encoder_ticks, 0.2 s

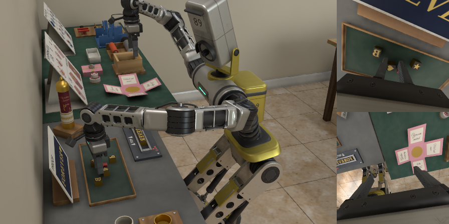R joints 166 60 -129 99 -52 115 -145, 319 -340 266, 0 0 -100, 0 -100 0, 110. L joints 109 28 -112 69 -70 85 45, 550 187 41, 0 0 -100, 14 -99 0, 29. Torso joints 233. Base. Camera 590 1306 823, -22 -86 -46, -97 26 -2
3940,2731,581,3170,1457,3360,396,110,3289,2366,778,2835,1252,3016,2564,29,233,0,0,2048

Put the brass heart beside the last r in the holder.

3940,2731,581,3170,1457,3360,396,110,3284,2368,776,2842,1248,3008,2569,29,233,0,0,2048
